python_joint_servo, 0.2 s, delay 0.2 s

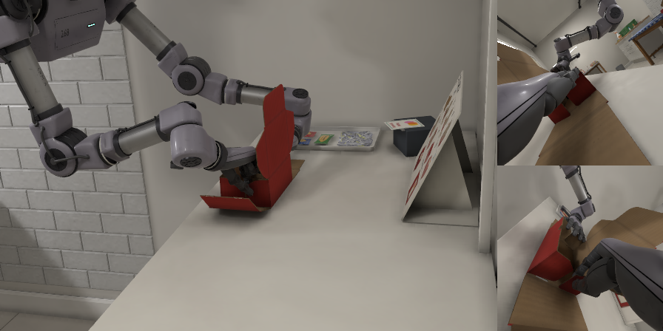R joints 9 -3 101 47 -79 -73, 517 -96 50, 32 25 -91, 25 91 34, 0, tips 14 37 125, 21 51 126, 5 45 63, -12 43 55, -28 40 51. L joints 34 6 45 76 -98 -107, 504 105 -6, -5 -59 -81, 15 79 -59, 28, tips 52 -105 74, 30 -143 97, 5 -153 102, -20 -144 97, -44 -122 85. Torso joints 477. Base. Camera 931 -1390 588, -29 90 -34, 96 28 -8
right.servo_j([0.158, -0.053, 1.756, 0.820, -1.370, -1.282])
right.gripper.move(0.000)
right.move_thumb(0.014, 0.037, 0.125)
right.move_index(0.021, 0.051, 0.126)
right.move_middle(0.005, 0.045, 0.063)
right.move_ring(-0.012, 0.043, 0.055)
right.move_little(-0.028, 0.040, 0.051)
left.servo_j([0.598, 0.098, 0.787, 1.324, -1.714, -1.862])
left.gripper.move(0.028)
left.move_thumb(0.052, -0.105, 0.074)
left.move_index(0.030, -0.143, 0.097)
left.move_middle(0.005, -0.153, 0.102)
left.move_ring(-0.020, -0.144, 0.097)
left.move_little(-0.044, -0.122, 0.085)
torso.move(0.477)
base.move(0.000, 0.000, 0.000)

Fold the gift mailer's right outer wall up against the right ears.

right.servo_j([0.153, -0.051, 1.761, 0.823, -1.371, -1.280])
right.gripper.move(0.016)
right.move_thumb(0.015, 0.023, 0.124)
right.move_index(0.022, 0.068, 0.126)
right.move_middle(0.005, 0.044, 0.069)
right.move_ring(-0.012, 0.041, 0.063)
right.move_little(-0.027, 0.038, 0.057)
left.servo_j([0.580, 0.091, 0.796, 1.299, -1.701, -1.854])
left.gripper.move(0.026)
left.move_thumb(0.052, -0.104, 0.075)
left.move_index(0.029, -0.138, 0.103)
left.move_middle(0.005, -0.154, 0.101)
left.move_little(-0.043, -0.118, 0.090)
